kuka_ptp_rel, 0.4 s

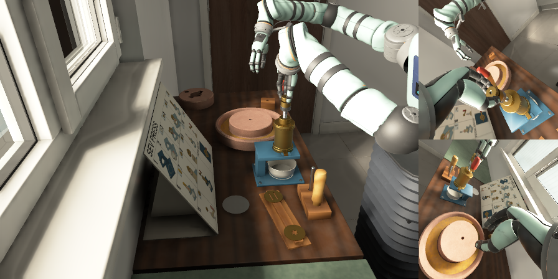R joints 83 84 -55 93 138 -79 -5, 554 -292 250, 0 0 -100, 57 82 0, 35, tips 13 16 105, 17 63 106, 3 63 105. L joints 94 41 -48 84 131 -96 5, 527 1 265, 0 0 -100, -3 100 1, 19, tips 16 -24 104, 18 -57 106, 3 -54 105. Torso joints 182. Base. Camera 745 856 661, 0 -86 -52, -100 3 -5

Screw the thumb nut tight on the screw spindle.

R: PTP_REL {A1 0.08, A2 0.07, A3 0.00, A4 0.26, A5 -0.09, A6 0.04, A7 0.22}
L: PTP_REL {A1 5.97, A2 -10.45, A3 -1.39, A4 -23.24, A5 27.34, A6 -29.55, A7 -26.33}
L: GRIP(3.8)
L: SET_thumb({thumb_x -2.0, thumb_y -0.9, thumb_z -0.4})
L: SET_index({index_x 0.2, index_y 1.8, index_z -0.5})
